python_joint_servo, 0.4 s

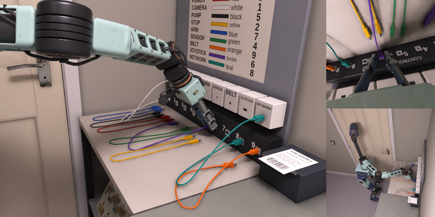R joints 42 89 75 81 -113 50 50, 771 -37 59, 58 1 -81, -1 100 0, 29. Torso joints 395. Base. Camera 249 -744 405, 42 84 -33, 90 -44 1
arm.servo_j([0.740, 1.548, 1.317, 1.405, -1.980, 0.865, 0.874])
arm.gripper.move(0.029)
torso.move(0.395)
base.move(0.000, 0.000, 0.000)

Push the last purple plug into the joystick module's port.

arm.servo_j([0.745, 1.542, 1.319, 1.416, -1.978, 0.869, 0.877])
arm.gripper.move(0.022)
